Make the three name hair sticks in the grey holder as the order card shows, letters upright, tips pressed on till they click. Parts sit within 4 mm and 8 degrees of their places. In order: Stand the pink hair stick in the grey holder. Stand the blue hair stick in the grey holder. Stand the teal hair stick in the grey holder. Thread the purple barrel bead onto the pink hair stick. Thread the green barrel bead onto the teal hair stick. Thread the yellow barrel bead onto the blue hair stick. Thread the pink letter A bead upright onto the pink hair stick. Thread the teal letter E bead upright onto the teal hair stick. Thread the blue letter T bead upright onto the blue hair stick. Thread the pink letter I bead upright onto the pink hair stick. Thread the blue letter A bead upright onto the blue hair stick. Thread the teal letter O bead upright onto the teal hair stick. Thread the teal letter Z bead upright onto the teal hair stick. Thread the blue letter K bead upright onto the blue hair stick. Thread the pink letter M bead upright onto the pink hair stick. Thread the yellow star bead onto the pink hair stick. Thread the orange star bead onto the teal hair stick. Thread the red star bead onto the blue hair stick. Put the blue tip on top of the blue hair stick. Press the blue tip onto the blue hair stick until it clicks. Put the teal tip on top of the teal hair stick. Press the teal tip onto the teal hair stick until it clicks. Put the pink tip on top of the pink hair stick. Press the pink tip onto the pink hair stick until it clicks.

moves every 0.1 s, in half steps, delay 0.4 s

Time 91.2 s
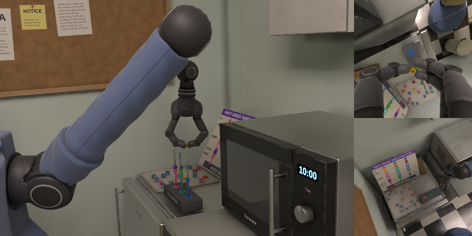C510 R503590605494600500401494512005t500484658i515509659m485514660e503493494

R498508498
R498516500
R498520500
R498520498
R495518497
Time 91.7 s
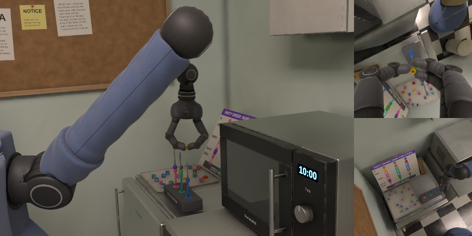C510 R503592605494600500401494512005t500484658i515509659m485514660e504493494

R495514497
R498508498
hold
hold
hold
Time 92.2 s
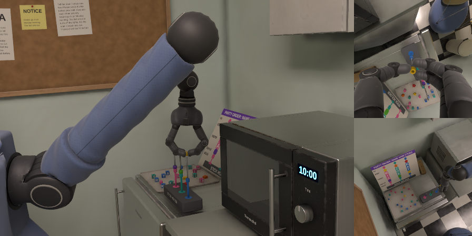C510 R503598605494600500401494512005t500484658i515509659m485514660e507496495

R498512498
R498532498
R498548498
R498556498
R497556497
R497548497
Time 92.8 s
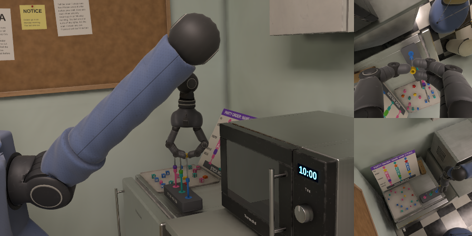C510 R503600605494600500401494512005t500484658i515509659m485514660e508498496

R495536497
R496524499t500501500
R498510498m500499500
Rt500499500i500501500m500501500
Rt500498500i500503500m500502500
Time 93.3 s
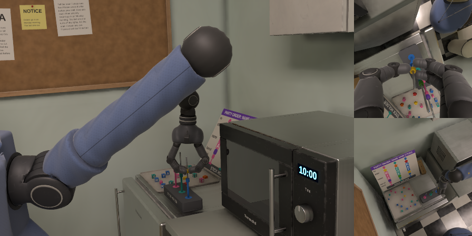C510 R503614605494600500401494512005t500484658i515509659m485514660e515505498

Rt500496500i500504500m500504500
Rt500495500i500505500m500505500
Rt500497500i500507500m500503500
Rt500499500i500507501
R498498498
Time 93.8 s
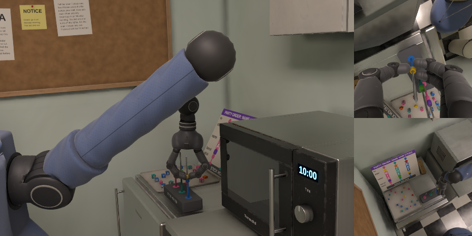C510 R503618605494600500401494512007t500482658i515510659m485516660e517507498

hold
hold
hold
R500472498
R500446498
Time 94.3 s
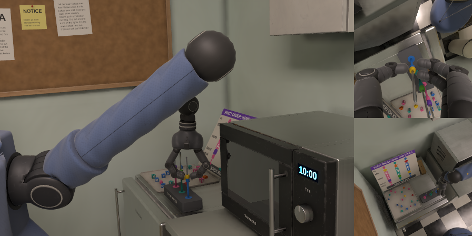C510 R503618605494600500401494512018t500478658i515518660m485519660e517507498

R498422498
R497412503e462456494
R502414520500498500500e464452514
R510426545500496500500
R517458574500492500500
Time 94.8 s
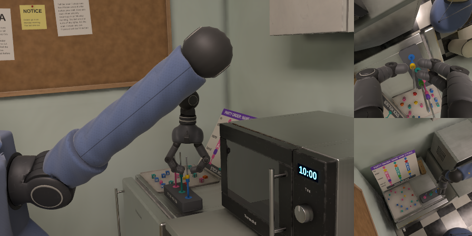C510 R503611605494600500401494512018t500478658i515519660m485519660e515505497

R520488598500488500500
R522508608500488500500
R522516608502486500500
R521524604502484500500
R520530600504484499500e505506603
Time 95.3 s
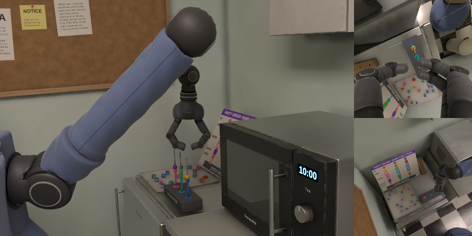C510 R506594617494600500400494508018t500478658i515519660m485519660e507493504

R520538598504486499500
R520544596504486499500
R521554592504484499500
R519564584506484499500
R516574572506486499500
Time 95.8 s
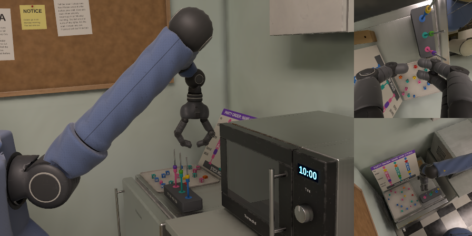C510 R512600646494600498400494494018t500478658i515519660m485519660e507491535

R513578559504488499500
R509576541504490499500
R504570526504492499500
R500558510504494499500
R498546500
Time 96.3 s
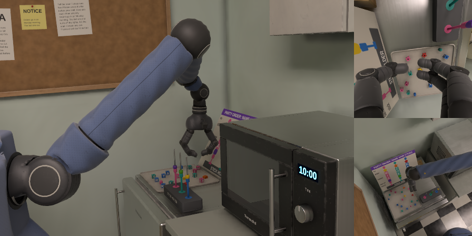C510 R517617670494600498402494480018t500478658i515519660m485519660e508496561

R499530496
R500516498
R498506498
hold
R498498498
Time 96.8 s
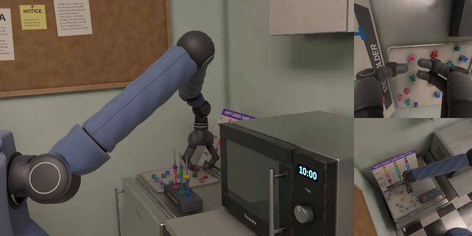C510 R518634675494600499403494475018t500478658i515519660m485519660e511505571

hold
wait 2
R500508498500498500500
R502522498
R502530498
R500530498
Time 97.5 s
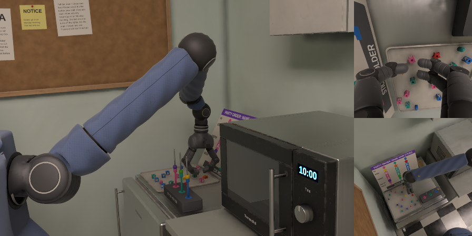C510 R518636675494600500403494475018t500478658i515519660m485519660e512506571

R498524498
R496516499
R496506499
R498500498
hold
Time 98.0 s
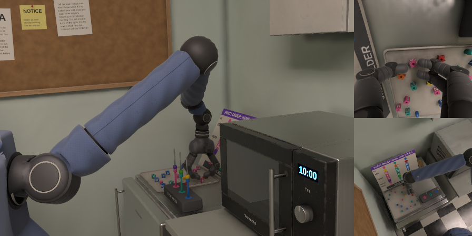C510 R519642675494600499404494474018t500478658i515519660m485519660e514510573

Rt500507500i500495500m500495500
hold
Ri500495500m500495500
Rt500499500i500500499m500495500
Ri500500499m500495500
Rm500495500
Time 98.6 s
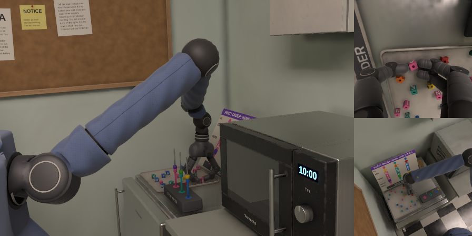C510 R518645675494600499404494474016t500480658i515518660m485519660e515511574

Rm500495500
Rt500502499i500499500m500500499
Rt500503499m500500499
Ri500498499
Ri500497499
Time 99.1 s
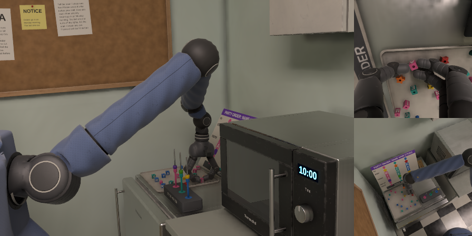C510 R518645675494600499404494474009t500482659i515517660m485511660e515511574

R498492498t500502499m500499500
R498488498
R500484498
R500480498i500497499
R498478498
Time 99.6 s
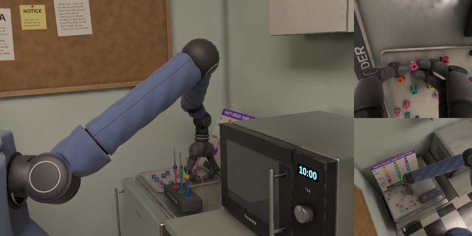C510 R518645675494600499404494474006t500484658i515516660m485509659e515511574

R498476498
R498478498
R498482498
hold
hold
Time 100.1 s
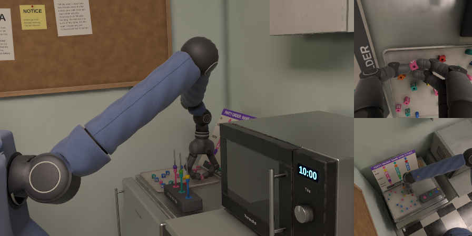C510 R518642675494600499404494474006t500484658i515516660m485508659e514509573

hold
R497470495500502500500
R492440490500504500500
R481416478500510500500
R471408463500514500500
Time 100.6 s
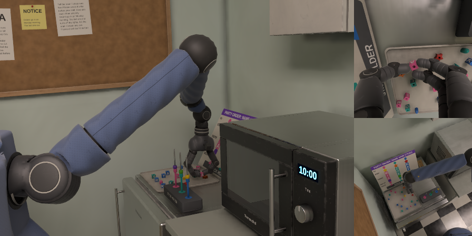C510 R518639675494600499404494474006t500484658i515516660m485508659e513508572

R464404449500516500500
R456402440500520500500e485460434
R450406433498522500500e482462430
R447410430498522500500e484470430
R447416428496520501500e488476429
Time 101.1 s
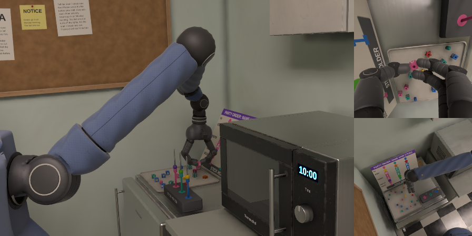C510 R515623671494600500402494480006t500484658i515516660m485508659e511501563

R447418428496518501500e487478431
R448430434496516501500e486480438
R454446441498512500500e488486447
R466476456498508502500
R477502470
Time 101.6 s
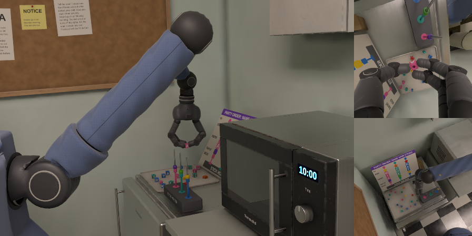C510 R503599653495600502400495499006t500484658i515516660m485508659e508492541

R489514486496502501500
R495512495
R495506497
hold
R499498496
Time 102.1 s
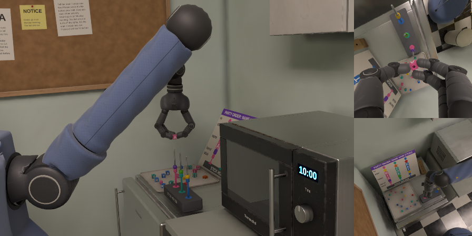C510 R493589640495600503401495509006t500484658i515516660m485508659e507490527

hold
hold
hold
R498506498500508500500
R498514498500516500500
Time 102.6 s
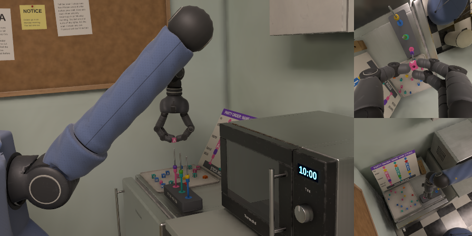C510 R493592639495600501401495510006t500484658i515516660m485508659e507490527

R497520497500512500500
R497518497
R498516498
R498514498502500500500
R497508497
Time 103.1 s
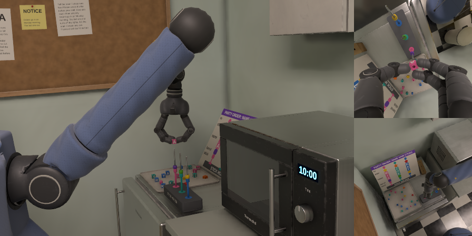C510 R493594639495600501401495516006t500484658i515516660m485508659e508492528

hold
R498496498
hold
hold
hold
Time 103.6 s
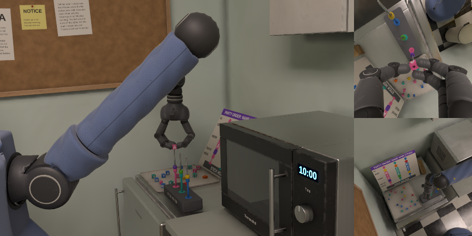C510 R493599639495600502402494517006t500484658i515516660m485508659e511495528

R498518498
R498540498
R498556498
R498560498
R497550497
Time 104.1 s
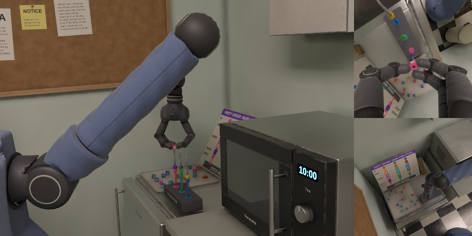C510 R493599639495600502402495517006t500484658i515516660m485508659e511495528

R497532497t500502500
R497514497t500501500i500499500
Rt500499500i500501500m500501500
Rt500497500i500502500m500503500
Rt500496500i500504500m500504500
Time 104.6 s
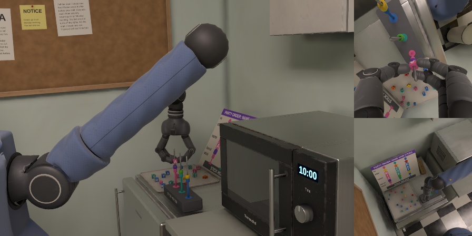C510 R493613639495600502402495517006t500484658i515516660m485508659e517502531

Rt500495500i500505500m500505500
Rt500498500i500502500m500508501
Ri500499500m500507501
hold
Ri500499500
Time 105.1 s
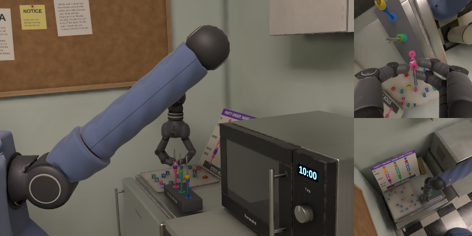C510 R493615639495600502402495517012t500480659i515519660m485511659e518503531

Rm500501500
hold
hold
hold
R498472498
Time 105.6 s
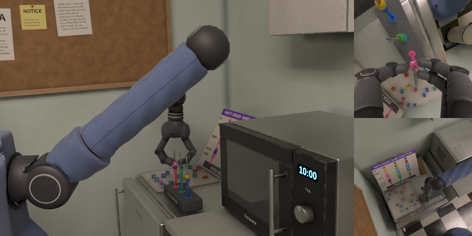C510 R493615639495600502402495517017t500479659i515519660m485519660e518503531

R498446498
R496422499
R499414504500496500500
R511432532500478498500
R523464565500456498500e456454567
